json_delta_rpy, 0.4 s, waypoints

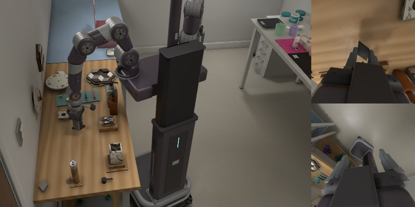R 244 -364 277, 0 0 -100, -68 -73 0, 94. L 71 475 70, 0 0 -100, 76 -65 0, 35. Base. Camera -1233 799 1336, 65 -40 -64, -49 -87 5

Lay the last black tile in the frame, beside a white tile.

{"right": {"position": {"x": 1.1, "y": -0.5, "z": -0.4}, "rotation": {"roll": 0.1, "pitch": 0.1, "yaw": 0.0}}, "left": {"position": {"x": 121.3, "y": -72.4, "z": 20.7}, "rotation": {"roll": -0.6, "pitch": 0.3, "yaw": -10.0}, "grip": 0.28}}
